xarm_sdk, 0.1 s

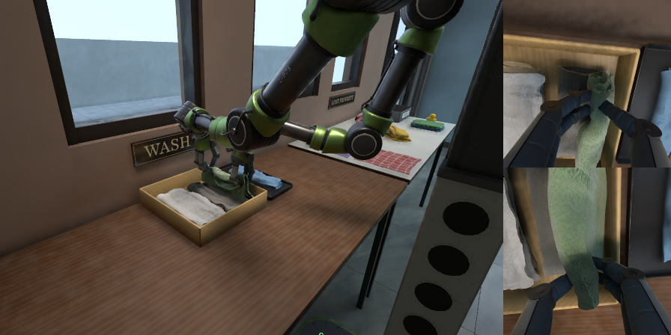R 496 -4 87, 4 -3 -100, -3 -100 3, 3, tips 0 -9 144, 12 11 146, -12 11 147. L 661 12 97, 6 -3 -100, -3 -100 3, 6, tips 0 23 143, 12 0 146, -12 0 145. Base. Camera -78 671 546, 56 -72 -41, -78 -63 4
right.set_servo_cartesian([496.1, -4.3, 87.4, 178.3, -2.4, -1.6])
right.set_gripper_position(18)
right.move_thumb(0.0, -8.6, 144.2)
right.move_index(11.5, 10.8, 146.4)
right.move_middle(-11.5, 11.5, 146.9)
left.set_servo_cartesian([661.3, 12.2, 97.4, 178.5, -3.3, -1.9])
left.set_gripper_position(37)
left.move_thumb(0.0, 22.8, 143.4)
left.move_index(11.5, 0.3, 145.9)
left.move_middle(-11.5, 0.1, 144.6)
base.move(0.0, 0.0, 0.0)

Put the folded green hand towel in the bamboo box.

right.set_servo_cartesian([495.8, 3.5, 81.7, 177.2, -2.4, -1.6])
right.set_gripper_position(0)
right.move_thumb(0.0, 17.8, 127.8)
right.move_index(11.5, -12.8, 134.6)
right.move_middle(-11.5, -12.5, 134.4)
left.set_servo_cartesian([661.0, 22.0, 90.4, 176.9, -3.2, -1.8])
left.set_gripper_position(2)
left.move_thumb(0.0, -3.3, 132.0)
left.move_index(11.5, 21.1, 133.1)
left.move_middle(-11.5, 17.0, 134.6)
base.move(0.0, 0.1, 0.0)
